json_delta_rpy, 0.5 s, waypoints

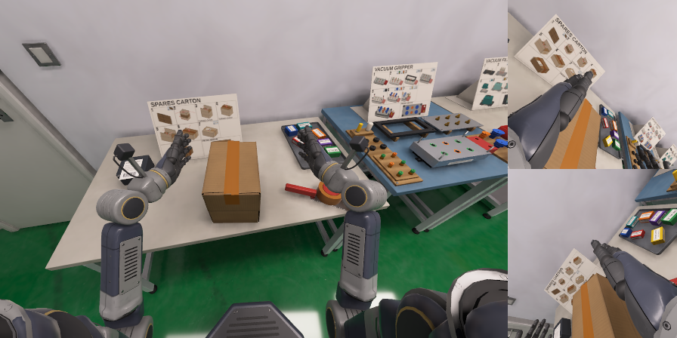R 513 -117 1084, 46 88 -9, 86 -47 -18, 30, tips 57 104 74, 27 144 97, 4 153 102, -17 145 97, -40 123 85. L 513 119 1084, 46 -88 -10, -86 -47 18, 30, tips 56 -104 74, 27 -143 97, 4 -153 102, -18 -145 98, -40 -123 85. Base. Head -3 47. Camera 111 -3 1425, 68 -4 -73, -5 -100 0

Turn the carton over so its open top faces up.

{"right": {"position": {"x": 0.6, "y": 0.5, "z": 0.1}, "rotation": {"roll": 0.0, "pitch": 0.0, "yaw": -0.1}, "thumb": {"thumb_x": -1.2, "thumb_y": 0.1, "thumb_z": -0.5}, "index": {"index_x": 0.1, "index_y": 0.0, "index_z": 0.1}, "middle": {"middle_x": 0.1, "middle_y": 0.0, "middle_z": 0.0}, "ring": {"ring_x": 0.2, "ring_y": -0.6, "ring_z": 0.5}, "little": {"little_x": -0.1, "little_y": 0.0, "little_z": 0.0}}, "left": {"position": {"x": 0.4, "y": 0.6, "z": -0.4}, "rotation": {"roll": 0.1, "pitch": 0.1, "yaw": 0.0}, "index": {"index_x": -0.1, "index_y": 0.7, "index_z": 0.5}, "middle": {"middle_x": -0.2, "middle_y": 0.4, "middle_z": 0.3}, "little": {"little_x": -0.4, "little_y": 0.3, "little_z": 0.6}}, "base": {"forward": -52.9, "left": 55.7, "turn_left": -0.4}}
